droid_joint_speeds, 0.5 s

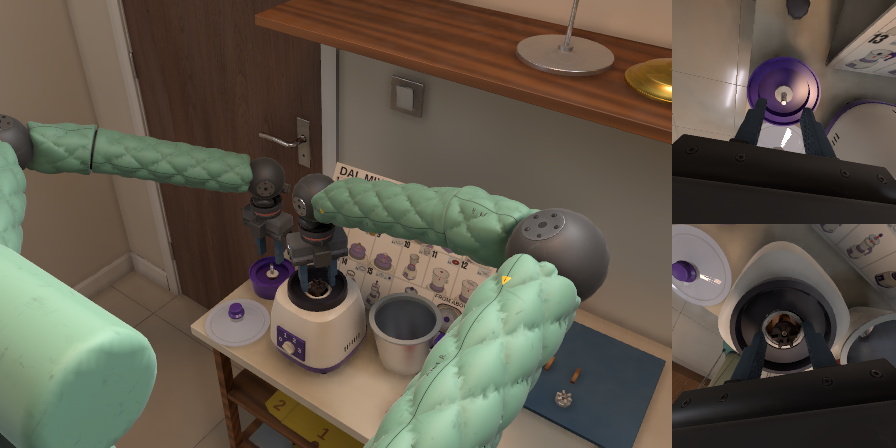R joints 110 6 -112 96 -71 69 26, 696 202 173, 0 0 -100, 83 -56 0, 46. L joints 107 59 -120 104 95 -73 45, 760 400 100, 0 0 -100, 4 -100 0, 42. Torso joints 694. Base. Camera -12 -413 1039, 62 50 -61, 63 -78 0

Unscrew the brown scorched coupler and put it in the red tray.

[0.20, -0.09, -0.23, 0.00, 0.24, -0.21, 1.97, 0.58, 0.00, 0.00, 0.00, 0.00, 0.00, 0.00, 0.00, 0.61, -0.002, 0.000, 0.000, 0.000]
